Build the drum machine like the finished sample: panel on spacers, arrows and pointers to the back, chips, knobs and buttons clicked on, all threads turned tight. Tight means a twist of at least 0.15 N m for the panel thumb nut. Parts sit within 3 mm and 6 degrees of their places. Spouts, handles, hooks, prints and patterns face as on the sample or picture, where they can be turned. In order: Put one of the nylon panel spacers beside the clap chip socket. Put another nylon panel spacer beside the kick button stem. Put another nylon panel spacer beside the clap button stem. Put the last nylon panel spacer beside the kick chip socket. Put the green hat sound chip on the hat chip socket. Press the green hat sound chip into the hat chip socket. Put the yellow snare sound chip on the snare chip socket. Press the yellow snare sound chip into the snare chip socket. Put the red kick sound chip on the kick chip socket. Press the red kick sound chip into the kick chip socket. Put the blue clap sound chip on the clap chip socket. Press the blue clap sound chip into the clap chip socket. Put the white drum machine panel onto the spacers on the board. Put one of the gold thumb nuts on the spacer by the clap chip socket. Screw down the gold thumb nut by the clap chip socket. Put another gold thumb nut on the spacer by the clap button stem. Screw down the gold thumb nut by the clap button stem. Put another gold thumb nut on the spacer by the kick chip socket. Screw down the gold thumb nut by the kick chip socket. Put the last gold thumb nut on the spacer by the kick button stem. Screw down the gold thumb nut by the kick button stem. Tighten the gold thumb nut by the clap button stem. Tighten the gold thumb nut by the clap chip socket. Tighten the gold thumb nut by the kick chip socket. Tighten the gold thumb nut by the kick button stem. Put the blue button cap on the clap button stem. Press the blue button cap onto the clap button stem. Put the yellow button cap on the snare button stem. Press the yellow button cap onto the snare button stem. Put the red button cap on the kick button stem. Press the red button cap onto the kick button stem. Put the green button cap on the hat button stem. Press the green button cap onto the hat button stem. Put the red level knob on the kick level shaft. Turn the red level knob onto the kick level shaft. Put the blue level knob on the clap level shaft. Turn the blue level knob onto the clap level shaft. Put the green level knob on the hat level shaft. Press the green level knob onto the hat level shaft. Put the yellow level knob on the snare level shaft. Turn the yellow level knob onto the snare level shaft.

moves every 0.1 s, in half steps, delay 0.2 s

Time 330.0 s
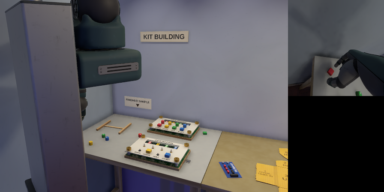C515 R410629526498600499458500591023t515521624i515574625m506544574e433489489

R496526509t500504500i500496500
R497526505t500504500i500496500
R499518502t500504500i500496500
R500510500t500504500i500496500
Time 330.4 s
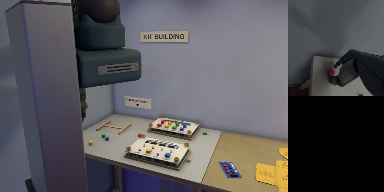C515 R409633528498600499458500591016t515526624i515569625m506544574e433494489

Rt500504500i500496500
R501500498t500504500i500496500
Rt500504500i500495500
Rt500504500i500495500
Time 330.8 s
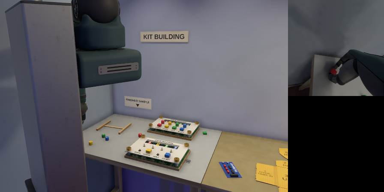C515 R409635528498600499458500591009t516530624i516565625m506544574e433496489

Rt500502499i500498499
Rt500507498i501494498m500500498
Rt501511496i502490496m500500497
Rm500500497
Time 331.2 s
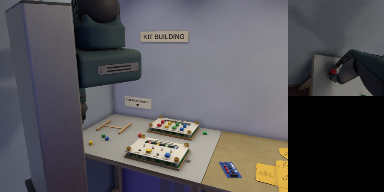C515 R409635528498600499458500591007t515531624i515563625m506544574e433496489

Rt501511497i501489497m500500497
R500498500m500500497
R500484500m500500497
R504466498m500500497
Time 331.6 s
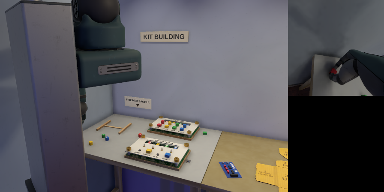C515 R409635528498600499458500591006t515532624i515563625m507544570e433496489

R515444493500502500500
R531432487500504500500m500500497
R556444476500508500500
R580468466500512500500m500500497
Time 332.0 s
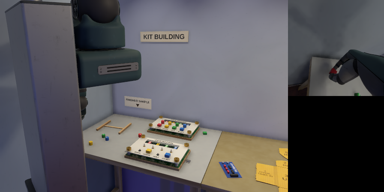C515 R412624527498600499460500592006t515532624i515563625m507544567e434484490

R591488461500516500500
R594498461498516499500
R595500459500518497500m500501498
R596500460501520498500
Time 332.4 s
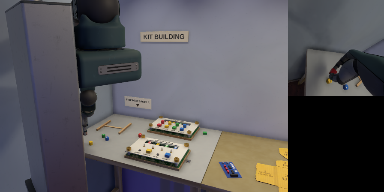C515 R433619518498600499471500596006t515532624i515563625m507544564e443479493

R596500460501520498500
R596502460498522499500
R598502459498524499500
R598500459501526498500
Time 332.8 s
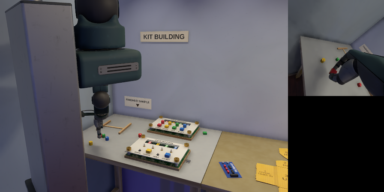C515 R450619510498600500485500599007t515532624i515563625m507545562e457480497

R596500460501526498500
R596500460498528499500
R598500459498530499500
R598502459500530497500
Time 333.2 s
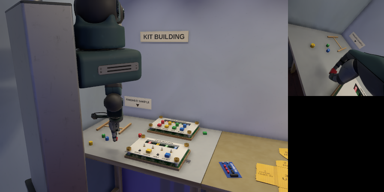C515 R471619501499600500505500600007t515532624i515563625m507545562e474482498

R594504461501532498500
R587508463500530500500
R564512472498522499500
R539516483500512497500
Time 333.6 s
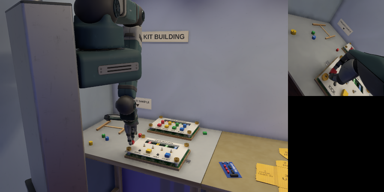C515 R490620493499600500528500596007t515532624i515563625m507545562e494485495

R519510494
R508504499500502500500
hold
R501500498500500500500
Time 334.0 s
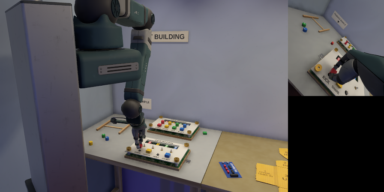C515 R495622491500600500534500594007t515532624i515563625m507545562e500488493

hold
hold
hold
R498504499
R497506498500502503500
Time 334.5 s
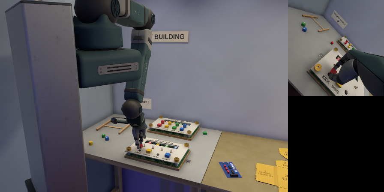C515 R495622491500600500534500594007t515532624i515563625m507545562e500488493

R498506499
R500506500
R501506498
R501506498
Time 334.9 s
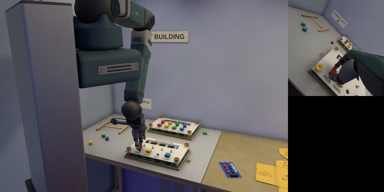C515 R495624491499600500535500594007t515532624i515563625m507545562e500489493

R500506500
R500506500
R500504500
hold
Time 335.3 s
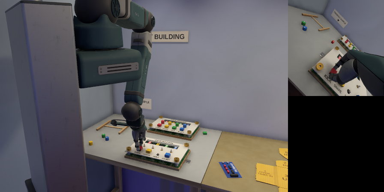C515 R495625491499600500535500594007t515532624i515563625m507545562e500490493

hold
hold
hold
Rt500506499i501495499
Rt500501500i500499500
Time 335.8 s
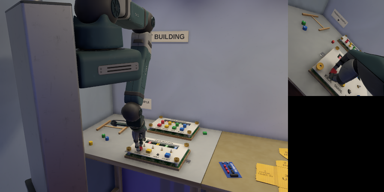C515 R495625491499600500535500594007t515532624i515563625m507545562e500491493

Rt500498500i500502500
Rt500497500i500502500
hold
hold
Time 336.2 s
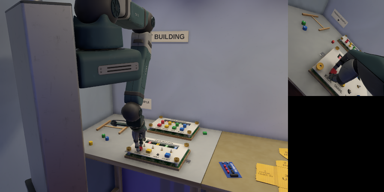C515 R495625491499600500535500594010t515530624i515565625m507545562e500491493

R500496500t500499500m500499504
R500490500m500499506
R501484498t500499500
R501482498m500498505
R500486500m500498504
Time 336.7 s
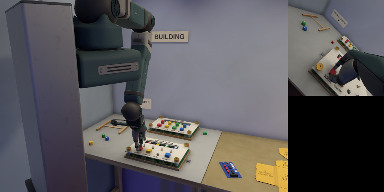C515 R495624491499600500535500594011t515529624i515566626m507544567e500489493

Rm500499504
hold
hold
R504500508500500500500t500504499i500496499m499501502
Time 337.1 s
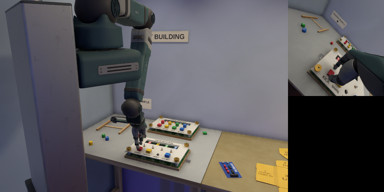C515 R495622491499600500535500594011t515528624i515566626m507542572e500487493

R510500517t501512497i501488497m499501500
R512504518500500497500t501506499i501494499m500501501
R510508517t501513496i502488496m500501498
R506510509t500495502i499506502m500500501
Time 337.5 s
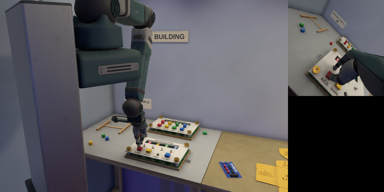C515 R496622493499600500534500594000t515536623i516557624m506543573e500486493

R502512504
R500510500t499491503m500500502
R498512496t499490503
Rt499488503
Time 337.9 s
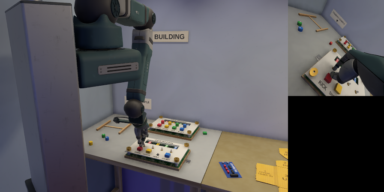C515 R497623495500600500534500594000t516539622i515562625m506543574e500487493

Rt499486503
Rt499484504
Rt499483504
Rt499482504
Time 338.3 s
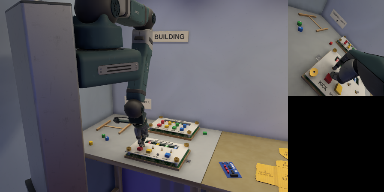C515 R497624495500600500534500594000t515538622i515563626m506544574e500487493

Rt499481504
Rt499480504
R499514492t499479503
R497520490t499478503
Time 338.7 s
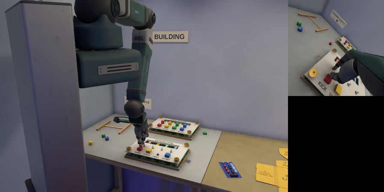C515 R497623496500600501534500594002t515536623i515563626m506544574e500487493

Rt499477503
R497520490t499476504
Rt499475504
Rt499474504
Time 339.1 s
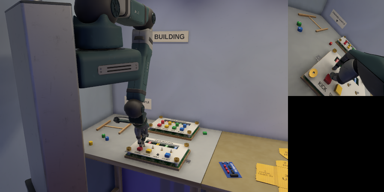C515 R497624496500600501534500594002t515536623i515563626m506544574e500487493

Rt500473503
Rt500472503
Rt500471503
R496524488t500470503
